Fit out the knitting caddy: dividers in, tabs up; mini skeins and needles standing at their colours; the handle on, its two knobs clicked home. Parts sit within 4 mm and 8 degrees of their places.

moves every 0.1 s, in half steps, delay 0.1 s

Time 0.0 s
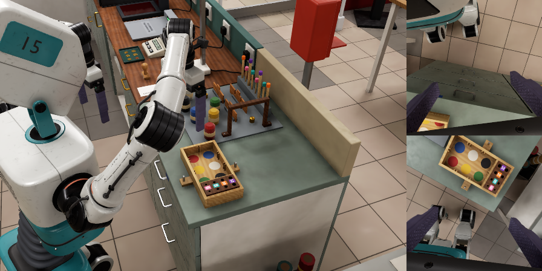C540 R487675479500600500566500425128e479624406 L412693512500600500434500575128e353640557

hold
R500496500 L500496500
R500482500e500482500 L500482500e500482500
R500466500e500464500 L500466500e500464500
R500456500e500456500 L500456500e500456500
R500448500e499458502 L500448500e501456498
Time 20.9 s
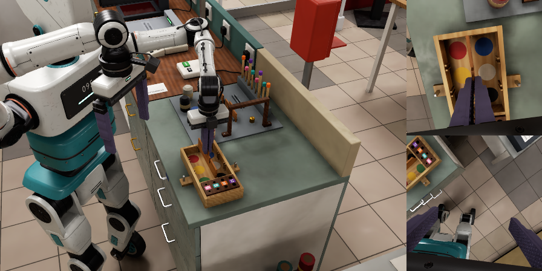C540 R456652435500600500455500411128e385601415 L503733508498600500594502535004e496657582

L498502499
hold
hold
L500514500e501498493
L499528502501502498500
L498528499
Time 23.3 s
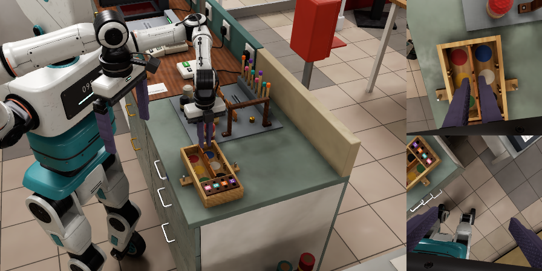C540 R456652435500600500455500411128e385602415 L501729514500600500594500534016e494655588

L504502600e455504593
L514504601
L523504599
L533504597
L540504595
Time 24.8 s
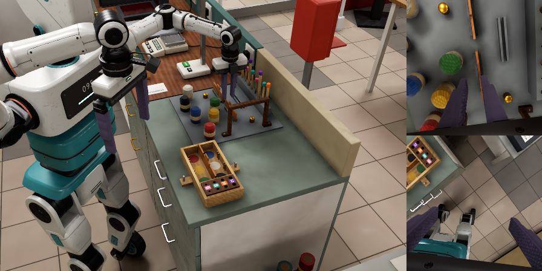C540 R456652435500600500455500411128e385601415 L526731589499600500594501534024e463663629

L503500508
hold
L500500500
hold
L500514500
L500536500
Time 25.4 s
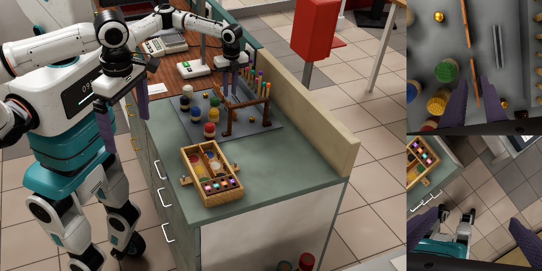C540 R456652435500600500455500411128e385601415 L527731592500600500594500534024e463663630

L500552500
L500556500
L500548500498500499500
L498532499
L500514500
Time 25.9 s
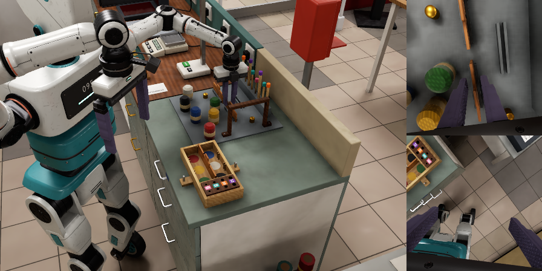C540 R456652435500600500455500411128e385601415 L527744592500600500594500534024e463664629

L500504500
hold
L500500500500500500476
hold
hold
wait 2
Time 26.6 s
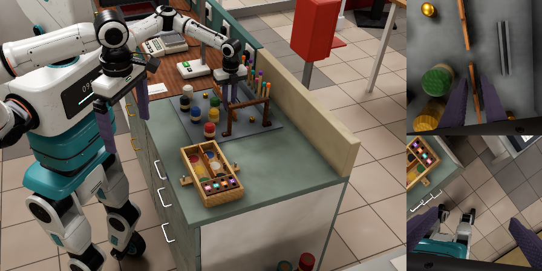C540 R456652435500600500455500411128e385601415 L527745592500600500594500534018e463665629

hold
hold
hold
L500486500
L500470500
L498446499
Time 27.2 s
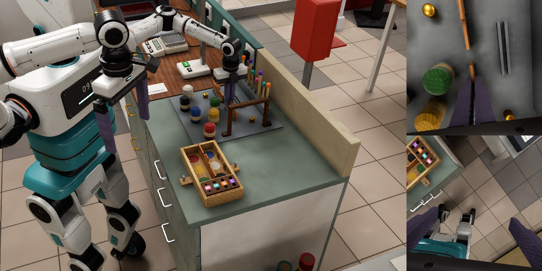C540 R456652435500600500455500411128e385601415 L527743592500600500594500534004e463664629

L497430497500502500500
L489426491500506503500
L481434479500514503500
L471454460499524502500
L461474443499530502500
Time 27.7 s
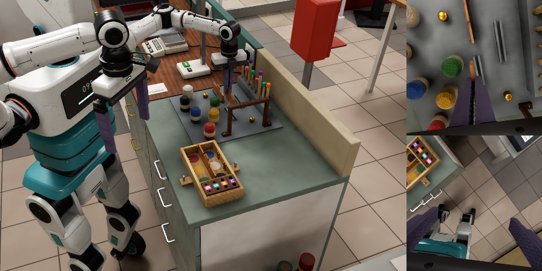C540 R456652435500600500455500411128e385601415 L524726589500600500596500527004e462663630

L461488435499534504500
L466496429499536504500
L471502426497538503500
L476502424497538503500
L482500422497538503500
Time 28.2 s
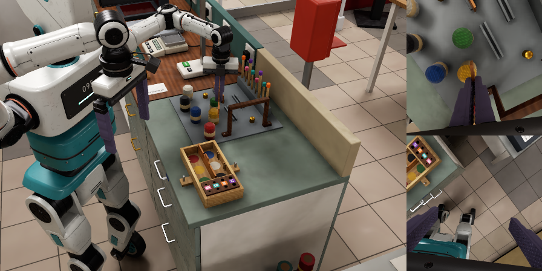C540 R456652435500600500455500411128e385601415 L515723570497600500600503493004e466662627

L488498422497536503500e545486460
L494500421500536503500e547484454
L497500421500536503500e548490449
L498500422499536502500e545494447
L501498422499538502500e544492443
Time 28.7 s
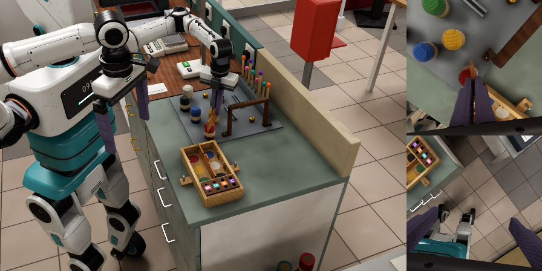C540 R456652435500600500455500411128e385601415 L512723548494600501591506458004e479660615

L501500422500538503500e544492433
L502500420500536503500e540494432
L504500422499536502500e534494432
L502500423499538502500e532496425
L502500423500536503500e528496424
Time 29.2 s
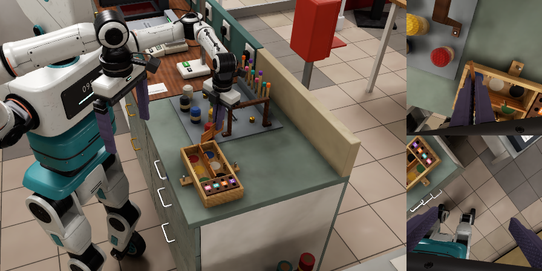C540 R456652435500600500455500411128e385601415 L513723526492600504570508429004e491658596

L501500422500536503500e522494424
L500500423502536501500
L497502426500534500500
L495520438500528500500
L496536455500522500500
